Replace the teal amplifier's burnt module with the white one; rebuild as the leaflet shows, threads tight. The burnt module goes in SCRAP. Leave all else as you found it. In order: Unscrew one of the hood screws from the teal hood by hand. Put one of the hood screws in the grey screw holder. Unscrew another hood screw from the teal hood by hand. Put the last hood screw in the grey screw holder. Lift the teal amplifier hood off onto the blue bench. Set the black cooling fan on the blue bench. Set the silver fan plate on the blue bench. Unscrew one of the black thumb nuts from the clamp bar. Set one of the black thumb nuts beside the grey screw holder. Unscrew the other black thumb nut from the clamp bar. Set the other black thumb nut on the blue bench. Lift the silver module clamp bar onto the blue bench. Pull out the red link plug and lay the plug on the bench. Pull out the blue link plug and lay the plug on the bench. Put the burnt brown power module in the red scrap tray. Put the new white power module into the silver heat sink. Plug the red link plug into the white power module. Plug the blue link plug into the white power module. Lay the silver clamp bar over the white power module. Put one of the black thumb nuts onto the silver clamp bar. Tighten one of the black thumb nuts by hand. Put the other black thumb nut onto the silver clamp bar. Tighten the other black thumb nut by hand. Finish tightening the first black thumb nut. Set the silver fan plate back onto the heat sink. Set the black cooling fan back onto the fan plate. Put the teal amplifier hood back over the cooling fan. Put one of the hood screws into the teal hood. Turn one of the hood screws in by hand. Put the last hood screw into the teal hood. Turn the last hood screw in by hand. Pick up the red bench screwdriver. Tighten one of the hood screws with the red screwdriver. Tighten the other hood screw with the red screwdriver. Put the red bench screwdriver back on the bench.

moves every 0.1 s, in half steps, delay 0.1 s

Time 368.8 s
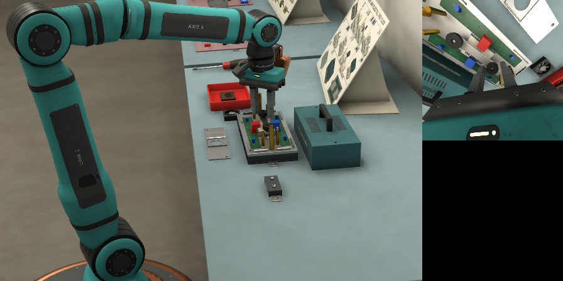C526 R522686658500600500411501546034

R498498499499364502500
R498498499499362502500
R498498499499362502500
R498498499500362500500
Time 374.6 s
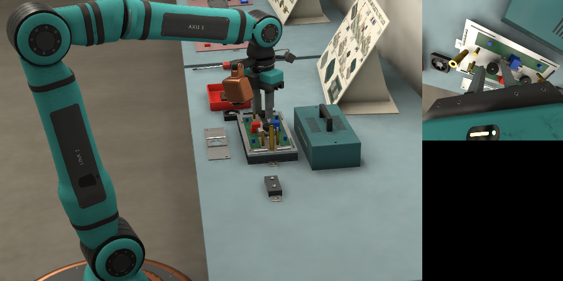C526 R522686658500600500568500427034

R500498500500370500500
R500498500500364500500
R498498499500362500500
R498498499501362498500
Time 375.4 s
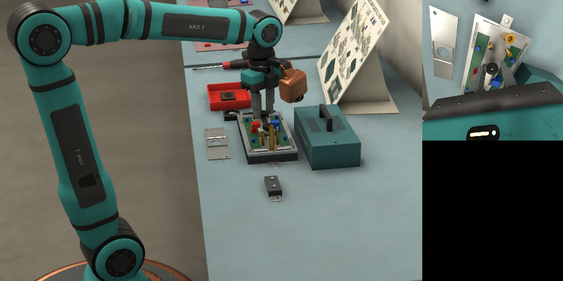C526 R522686658500600500572500569034

R498498499500364500500
R498498499500364500500
R498498499500364500500
R498498499500362500500
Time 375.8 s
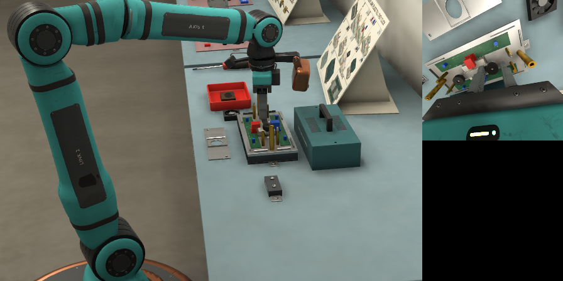C526 R522686658500600500499500600034

R498498499502362501500
R498496499502362501500
R498498499502362501500
R498498499500362500500
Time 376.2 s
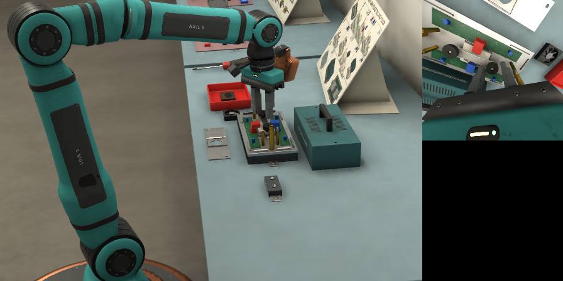C526 R522686659500600500426500567034

R498498499500362500500
R498498499500364500500
R498498499500364500500
R498498499500364500500
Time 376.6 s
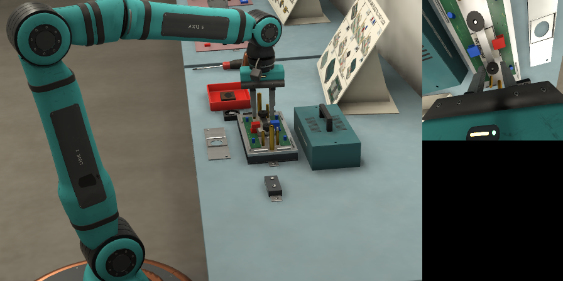C526 R522686659500600500400500491034

R498498499500362500500
R498498499499362502500
R499498497499362502500
R498498499499362502500
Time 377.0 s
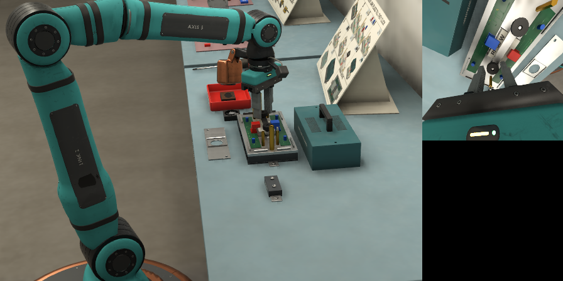C526 R522686658500600500439500420034

R498498499500362500500
R498498499500384500500
R498498499500428500500
R500498500500470500500
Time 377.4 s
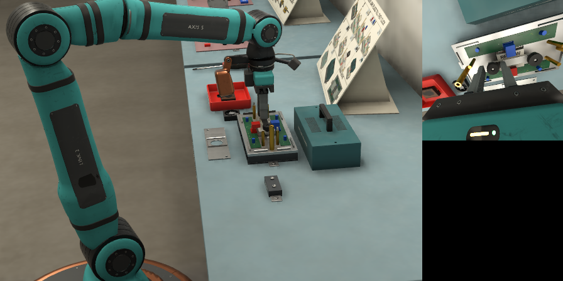C526 R522686658500600500512500401034

hold
hold
hold
R498498499500500500466
hold
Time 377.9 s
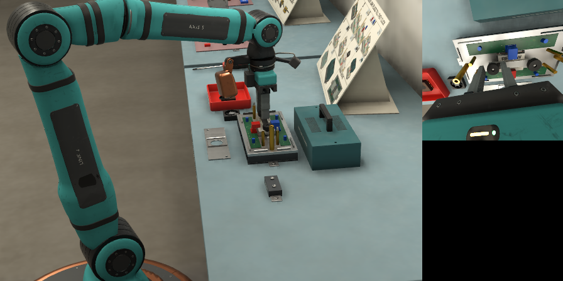C526 R522686659500600500519500402034

hold
hold
R498498499500520500500
R498498499500562500500
R498498499500604500500
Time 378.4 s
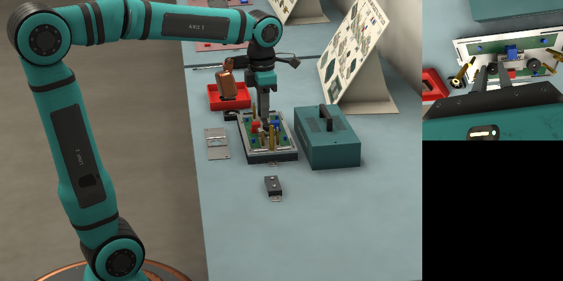C526 R522686658500600500517500401023

R498498499500630500500
R497498501500636500500
R497498501500636500500
R497498501500634500500
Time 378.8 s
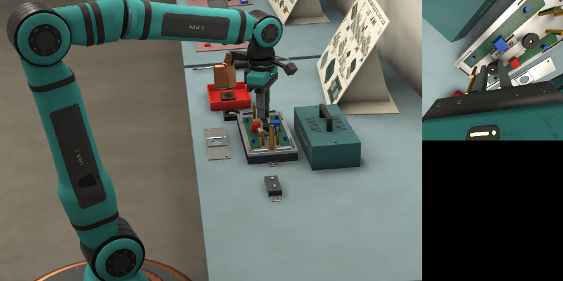C526 R522686658500600500451500413023

R497498501500634500500
R497498501500636500500
R499498502500636500500
R499498502500636500500
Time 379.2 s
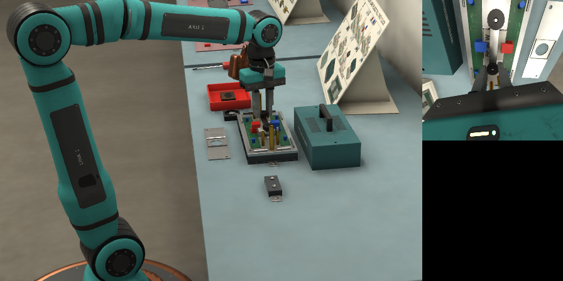C526 R522686658500600500403500475023

R499498502500636500500
R499498502501636498500
R499498502501636498500
R499498502501634498500
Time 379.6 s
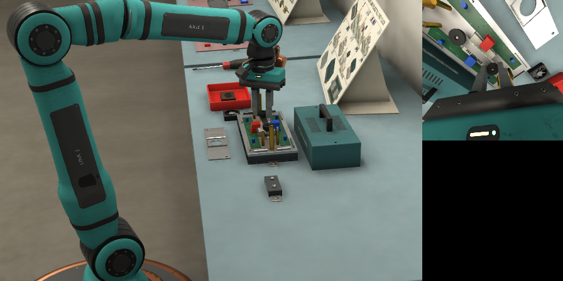C526 R522686658500600500416500554023

R499498502501636498500
R500498500501636498500
R500498500501636498500
R498498499500636500500
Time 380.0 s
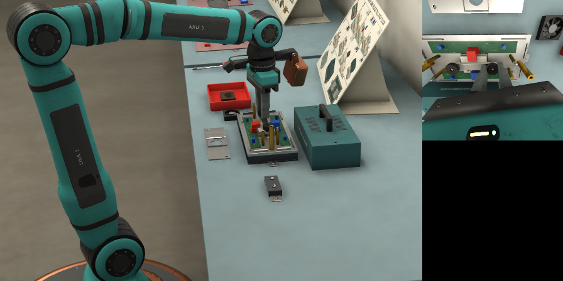C526 R522686658500600500481500598023

R498498499500636500500
R497498501500616500500
R497498501500574500500
hold
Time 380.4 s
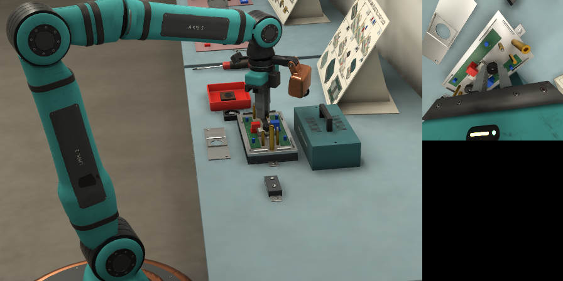C526 R522686658500600501556499583022

hold
hold
R500498500500504500512
hold
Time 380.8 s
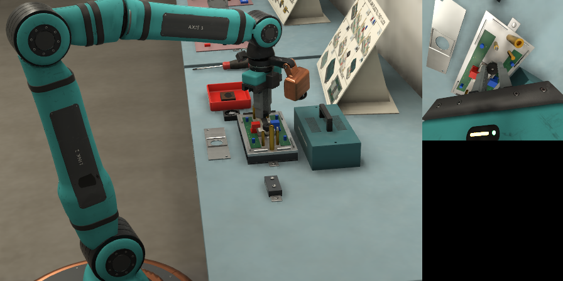C526 R522686658500600500566500575022

hold
R498498499
R498496499500500500500
R498480499
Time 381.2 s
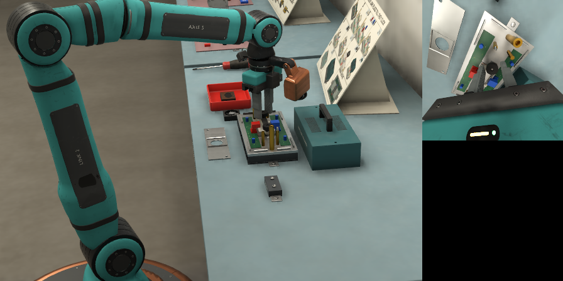C526 R522686658500600500567500574034

R498458499
R499438493
R499430482
R502444457500498500500
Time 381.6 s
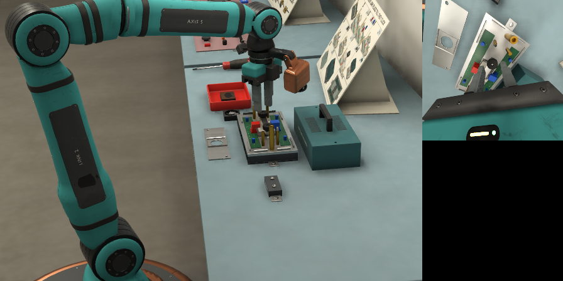C526 R522679658500600500567500574034

R503462429
R504488408500496500500
R504506401500496500500
R503520423
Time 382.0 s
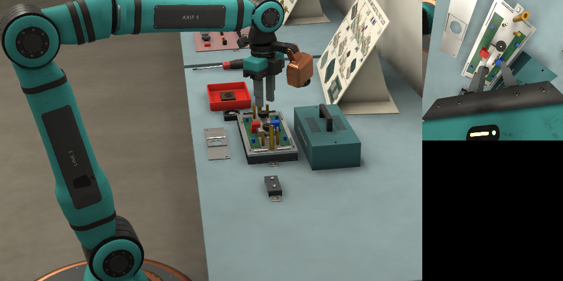C526 R523673646500600501566499575034

R502526451
R501522478
R500516491
R498508495
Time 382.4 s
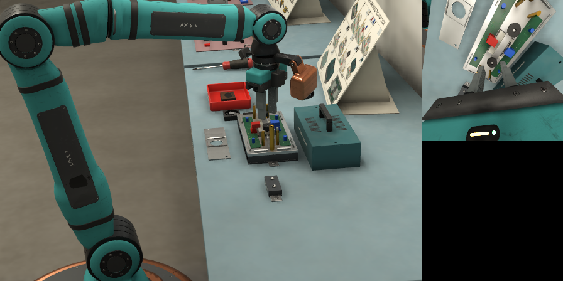C526 R524678638500600501565500576034

R499502497
hold
hold
R498514499
R498528499
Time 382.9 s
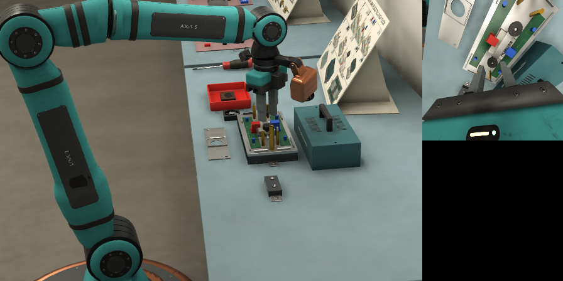C526 R524679637500600500565500576034

R498538499
R498534499
R498522499
R498512499
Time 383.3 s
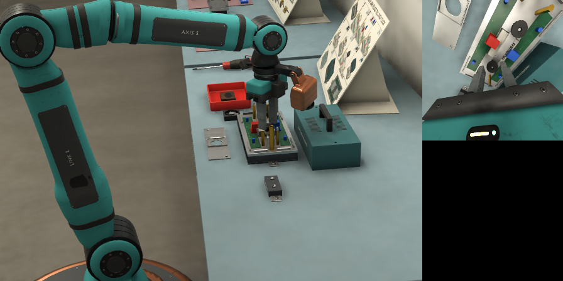C526 R524685637500600500565500576034

hold
hold
hold
R498500499500500500466
hold
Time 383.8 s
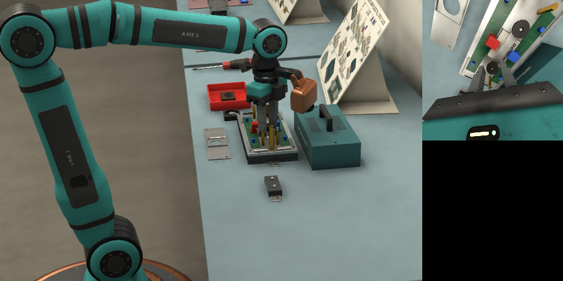C526 R524686637500600500565500576034

hold
hold
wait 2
R498498499500530500500
R498498499500562500500
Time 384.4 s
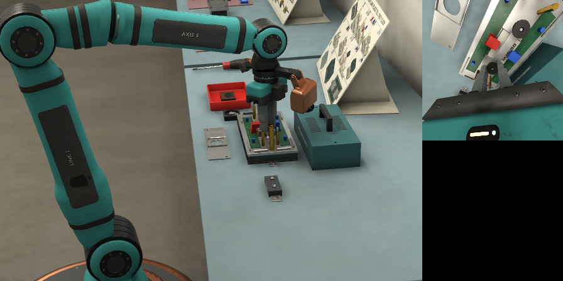C526 R524686637500600500565500576023

R498498499500588500500
R498498499500594500500
R498498499500594500500
R498498499500594500500
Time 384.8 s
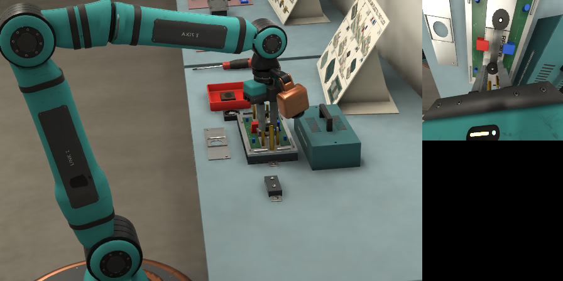C526 R524686637500600500593500536023

R498498499500594500500
R498498499500590500500
R498498499500566500500
hold
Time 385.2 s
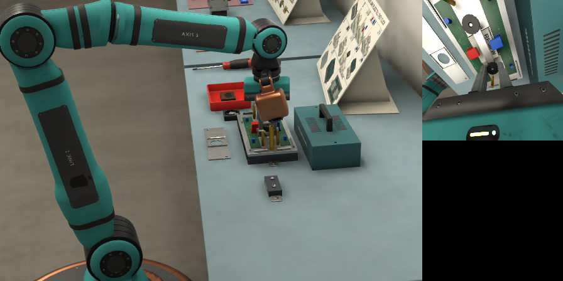C526 R524686637500600500599500484024

hold
hold
hold
R497498501500524500500
R497498501500546500500
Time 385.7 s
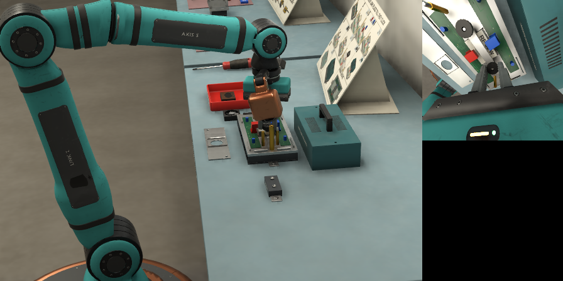C526 R524686637500600500597500475024

R498498499500566500500
R498500499500566500500
R498500499500546500500
R498498499500524500500
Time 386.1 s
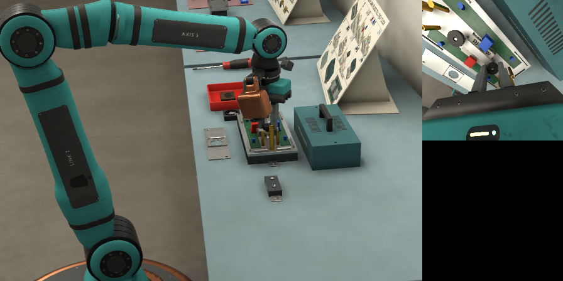C526 R524686637500600500585500447023

hold
hold
hold
R498498499500500500512
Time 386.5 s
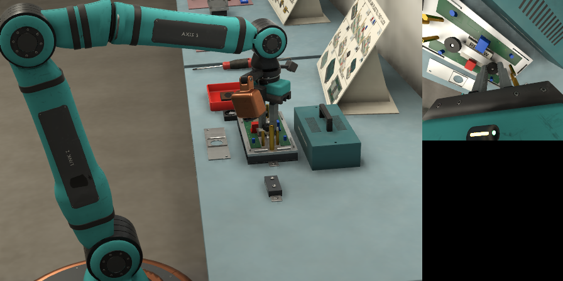C526 R524686637500600500579500438022

hold
hold
hold
R498498499500478500500
R498498499500440500500
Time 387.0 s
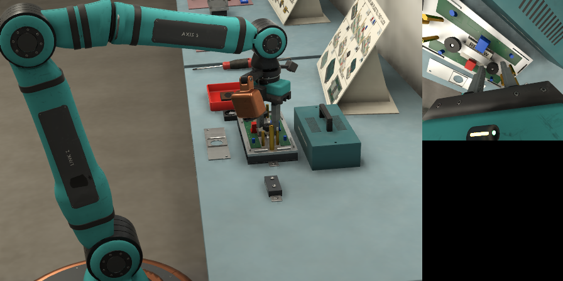C526 R524686637500600500579500438034

R498498499500404500500
R497498501500388500500
R497498501500384500500
R498498499500382500500
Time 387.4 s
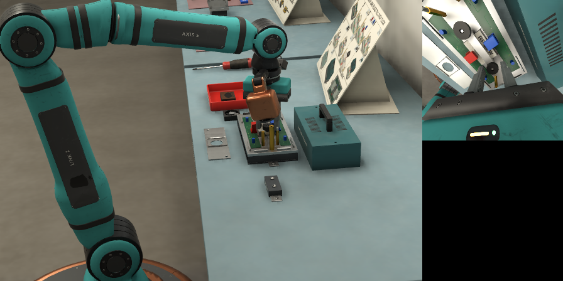C526 R524686637500600500598500479034

R498498499500382500500
R498498499500382500500
R498498499501382498500
R498498499501382498500
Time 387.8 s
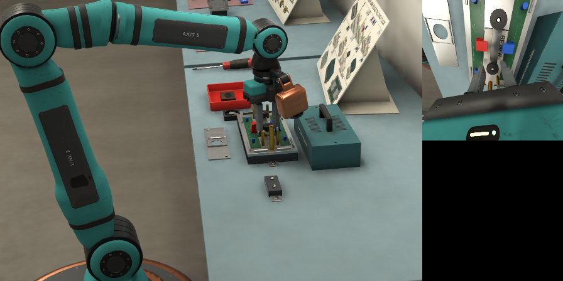C526 R524686637500600500588501547034

R498498499501404498500
R498498499500442500500
hold
hold
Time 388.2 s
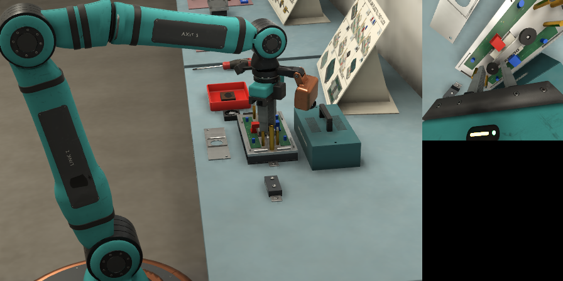C526 R524686637500600500547500588034

hold
R498498499500500500466
hold
hold
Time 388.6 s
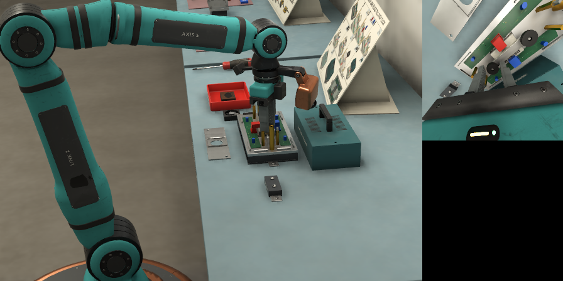C526 R524686637500600500545500589024

hold
R498498499500506500500
R498498499500532500500
R498498499500562500500
R498498499500584500500
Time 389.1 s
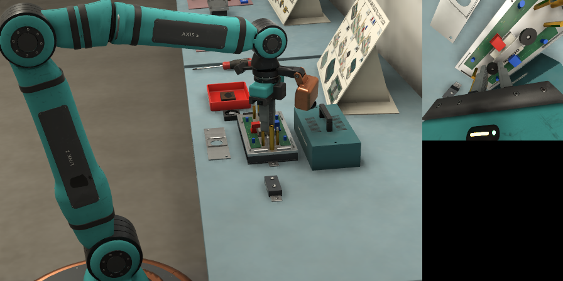C526 R524686637500600500553500585023

R498498499500592500500
R498498499500594500500
R498498499500598500500
R498498499500596500500
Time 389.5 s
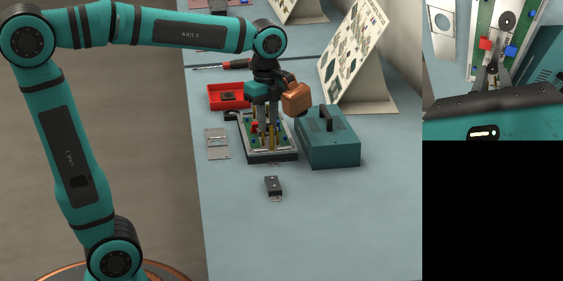C526 R524686637500600500588500547024

R498498499500592500500
R498498499500564500500
R498498499500534500500
hold
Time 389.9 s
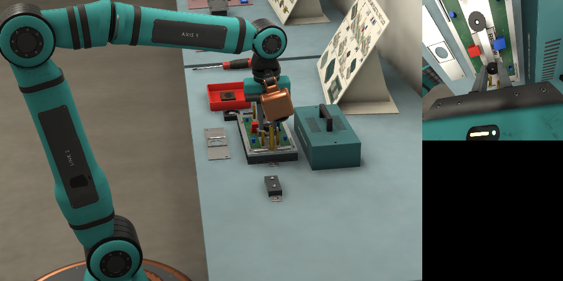C526 R524686637500600500600500501023

hold
hold
R498498499500524500500
R498498499500548500500
R498498499500566500500
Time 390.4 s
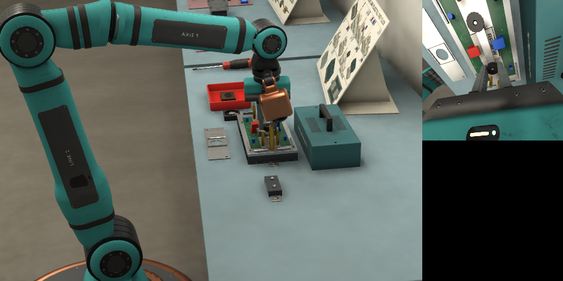C526 R524686637500600500600500497022

R498500499500572500500
R498500499500574500500
R498500499500570500500
R498498499500550500500
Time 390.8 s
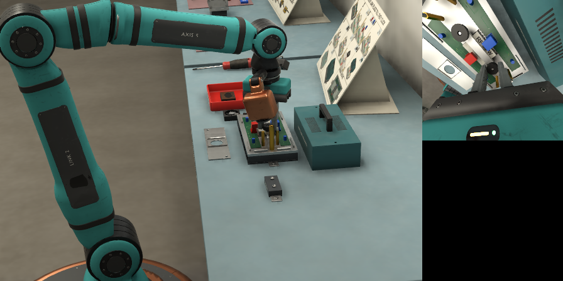C526 R524686637500600500591500459024

hold
hold
hold
R500498500500500500511
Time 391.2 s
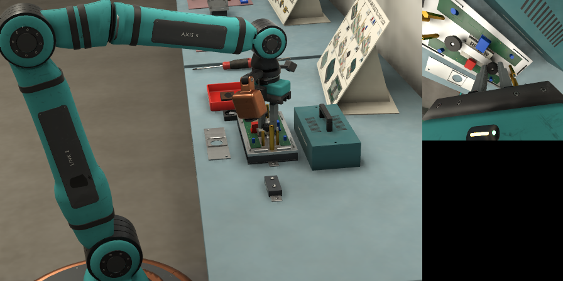C526 R524686637500600500580500441023

hold
hold
hold
R497498501500494500500
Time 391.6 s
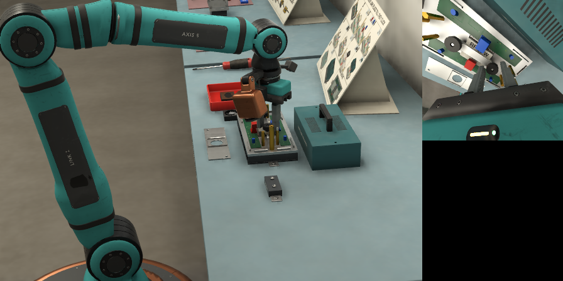C526 R524686637500600500580500441034

R498498499500460500500
R498498499500422500500
R498498499500394500500
R498498499500384500500
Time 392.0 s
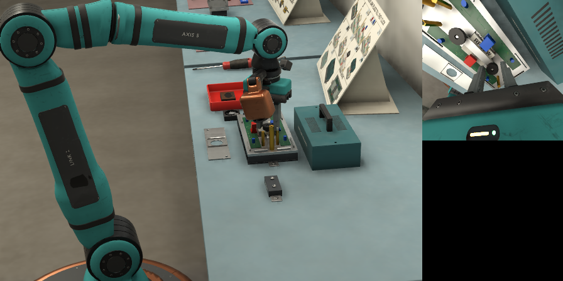C526 R524686637500600500594500465034

R498498499500382500500
R498498499500382500500
R498498499500382500500
R497498501500390500500
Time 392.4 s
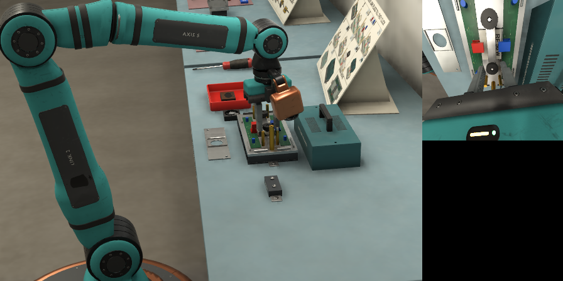C526 R524686637500600500594500534034

R498498499501422498500
R498498499501460498500
hold
hold
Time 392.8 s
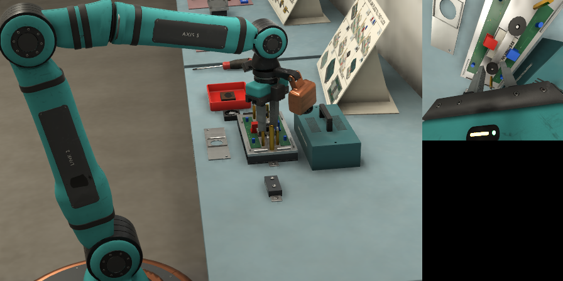C526 R524686637500600500571500570034

hold
R498498499500500500466
hold
hold
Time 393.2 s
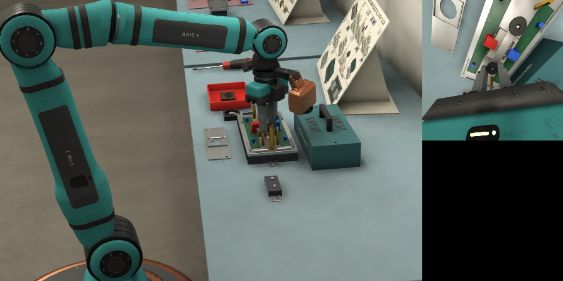C526 R524686637500600500571500570023

hold
R497498501500516500500
R497498501500544500500
R497498501500572500500
R498498499500588500500
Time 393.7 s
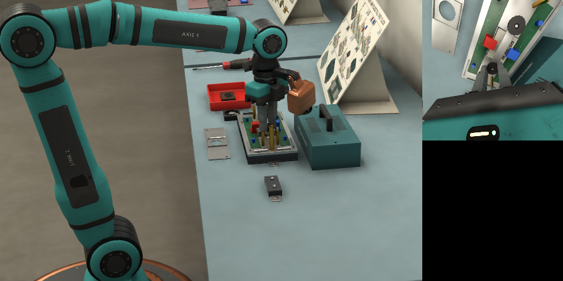C526 R524686637500600500576500565023

R498498499500592500500
R498498499500590500500
R498498499500574500500
R498498499500546500500
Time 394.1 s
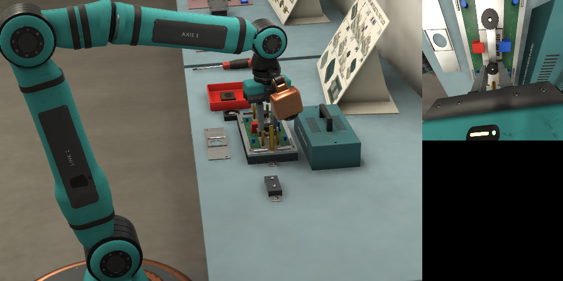C526 R524686637500600500598500519024

hold
hold
hold
R498498499500528500500
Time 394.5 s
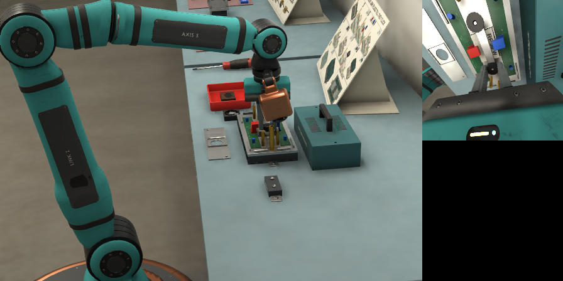C526 R524686637500600500600500499022

R498498499500558500500
R498498499500582500500
R498498499500590500500
R498498499500590500500
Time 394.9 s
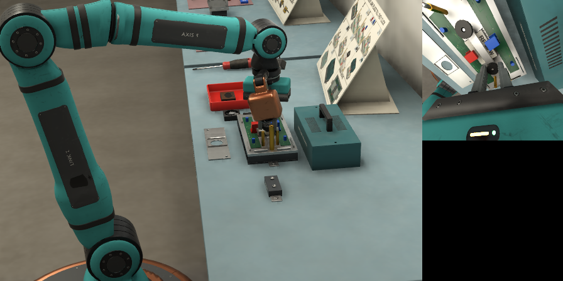C526 R524686637500600500595500468024

R498498499500584500500
R498498499500558500500
R498498499500530500500
hold
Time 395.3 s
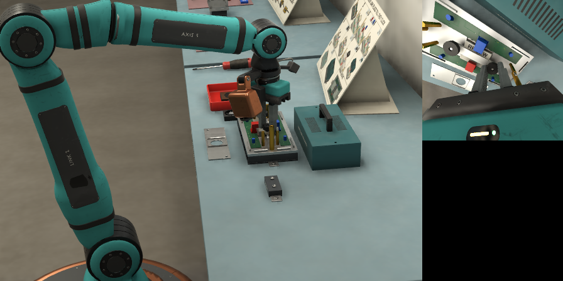C526 R524686637500600500572500430023

hold
hold
R500498500500500500512
hold
hold
